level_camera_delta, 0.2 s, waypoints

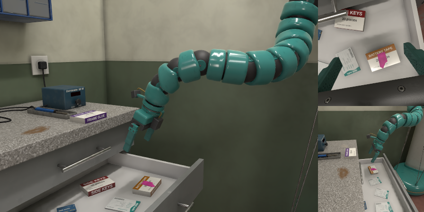R -69 281 821, -37 91 21, 49 0 87, 110. Camera 449, 0 19 98, 100 0 0

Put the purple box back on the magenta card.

R455405498504501507500
